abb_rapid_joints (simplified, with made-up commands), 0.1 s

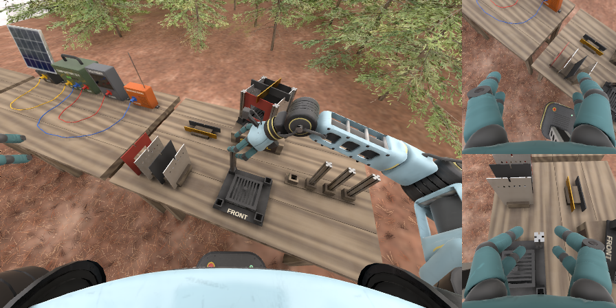R joints 64 48 -66 120 -103 60 -91, 457 -20 204, 26 62 -75, 93 -37 1, 46, tips 18 -31 131, 19 31 131, -19 30 131, -19 -31 131. L joints 105 130 -54 140 -75 94 -59, 271 441 381, 58 14 -80, 32 -95 6, 112, tips 19 66 131, 19 -66 131, -19 -66 131, -19 66 131. Torso joints 704. Base. Camera 126 2 596, 60 0 -80, 1 -100 0
T_ROB_R: MoveAbsJ [63.9,47.7,-66.1,120.0,-103.1,60.0,-91.3], v10, fine, tool0;
T_ROB_R: g_MoveTo 46.3;
T_ROB_R: Set_thumb [18.2,-31.4,131.4];
T_ROB_R: Set_index [18.6,31.2,131.1];
T_ROB_R: Set_middle [-18.6,30.4,130.9];
T_ROB_R: Set_ring [-18.6,-30.7,130.9];
T_ROB_L: MoveAbsJ [105.0,130.5,-54.2,140.5,-74.5,93.9,-59.1], v10, fine, tool0;
T_ROB_L: g_MoveTo 111.7;
T_ROB_L: Set_thumb [18.6,66.1,131.0];
T_ROB_L: Set_index [18.6,-66.2,131.0];
T_ROB_L: Set_middle [-18.6,-66.2,131.0];
T_ROB_L: Set_ring [-18.6,66.2,131.0];
Set_torso [703.9];
Set_base [0.0,0.0,0.0];

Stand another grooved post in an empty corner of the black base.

T_ROB_R: MoveAbsJ [63.7,48.8,-65.8,121.4,-103.1,59.8,-91.0], v60, fine, tool0;
T_ROB_R: g_MoveTo 46.8;
T_ROB_R: Set_thumb [18.2,-31.3,131.4];
T_ROB_R: Set_index [18.6,32.0,131.1];
T_ROB_R: Set_middle [-18.6,30.6,130.8];
T_ROB_R: Set_ring [-18.6,-30.8,130.8];
T_ROB_L: MoveAbsJ [105.6,131.0,-53.2,141.1,-73.6,94.6,-58.9], v40, fine, tool0;
Set_base [-15.5,-10.5,0.0];
